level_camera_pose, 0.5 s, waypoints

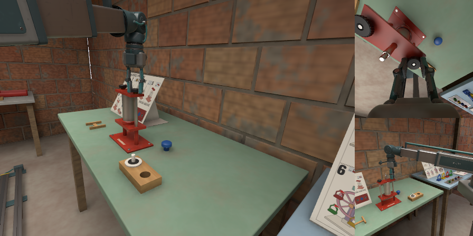R -157 108 684, 0 100 0, 99 0 -12, 31. Base. Camera 353, 2 30 95, 100 -5 0
R461527421500600500599500488031 B500500500

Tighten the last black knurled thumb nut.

R461527421500600500534500406001
